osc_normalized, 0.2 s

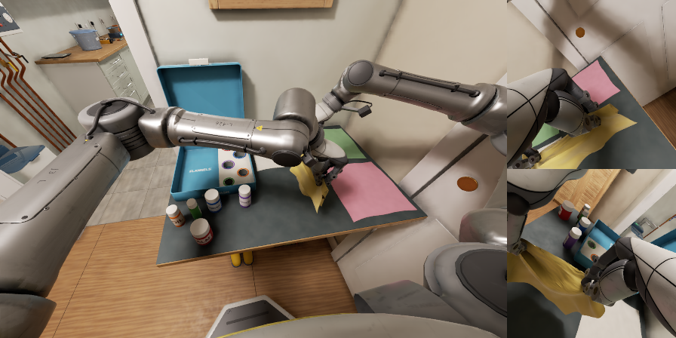R 546 -273 169, 1 2 -100, 3 100 2, 0, tips 18 49 132, 26 57 135, 6 59 135, -11 54 132. L 396 -267 168, -1 -1 -100, 3 100 -1, 0, tips 18 -46 133, 27 -57 137, 6 -63 133, -11 -56 132. Base. Head -12 46. Camera 135 -19 535, 68 -14 -72, -20 -98 0

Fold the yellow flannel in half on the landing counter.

[-0.004, -0.071, 0.070, 0.000, 0.000, 0.000, 1.00, 0.000, 0.000, 0.000, 0.000, 0.000, 0.000, 0.000, 0.000, 0.000, 0.000, 0.000, 0.000, -0.005, -0.075, 0.069, 0.000, 0.000, 0.000, 1.00, 0.000, 0.000, 0.000, 0.000, 0.000, 0.000, 0.000, 0.000, 0.000, 0.000, 0.000, 0.000, 0.000, 0.000, 0.000, 0.000, 0.000]
